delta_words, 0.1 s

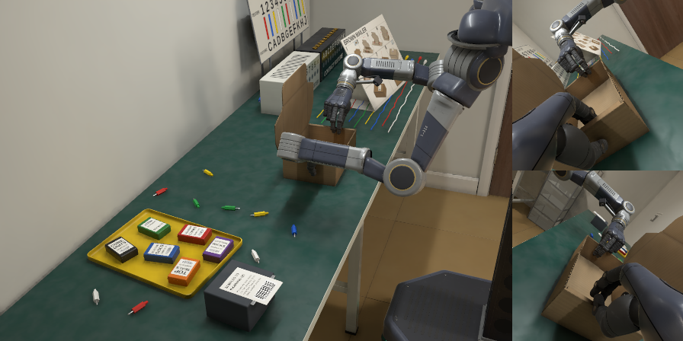R 234 787 1630, -16 94 -29, -42 -33 -85, 0, tips 20 57 109, 24 70 125, 6 70 125, -10 40 66, -21 39 60. L 133 812 1407, 10 95 30, -37 31 -88, 4, tips 14 -37 123, 23 -55 126, 8 -55 125, -10 -45 57, -22 -41 51. Base. Camera 858, -3 50 87, 100 5 0

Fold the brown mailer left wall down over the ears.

R right 1 down 28 near 2 tipaway 1 tipright 2 open 52t494453515i500497500m500497500r500500500l500500500 L down 2 near 2 tipright 1 close 4t506468484i497519491m496517489r500501499l500500500 B500500500
